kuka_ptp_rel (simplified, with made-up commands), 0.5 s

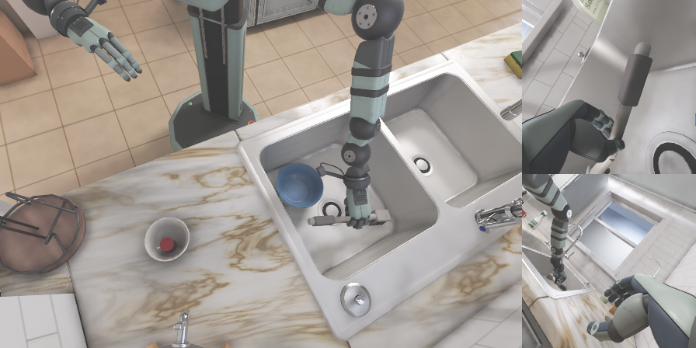R joints 133 30 27 126 -34 7 -68, 426 35 1082, 11 63 -77, 39 68 62, 45, tips 13 11 105, 17 68 105, 4 68 106, -10 68 102. L joints 113 60 -4 76 -9 19 -42, 488 627 819, 15 22 -96, -88 -40 -23, 12, tips 12 -24 104, 17 -48 106, 3 -49 105, -10 -46 102. Torso joints 743. Camera 748 376 1528, -40 -3 -92, -31 95 10

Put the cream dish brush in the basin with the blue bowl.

R: PTP_REL {A1 -0.01, A2 -0.11, A3 0.07, A4 -0.02, A5 0.03, A6 0.10, A7 0.06}
R: GRIP(44.9)
L: PTP_REL {A1 -14.64, A2 -2.21, A3 6.63, A4 -7.65, A5 -3.73, A6 0.69, A7 4.43}
L: GRIP(0.0)
L: SET_ring({ring_x -0.7, ring_y -2.3, ring_z -0.7})
